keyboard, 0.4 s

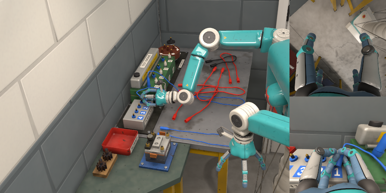R -97 991 1488, -94 13 31, 31 67 67, 20, tips 0 -12 120, 9 0 122, 0 22 126, -1 0 117. L 239 896 888, 0 100 1, 4 -1 100, 126, tips 0 73 123, 73 0 123, 0 -73 123, -73 0 123. Base. Camera 1881, -5 55 83, 100 9 0

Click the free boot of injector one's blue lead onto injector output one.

R> a1 r32 s1 x19 thumb 0 14 -9 index -21 0 -16 middle 0 -21 -16 ring 18 0 -12 L> a1
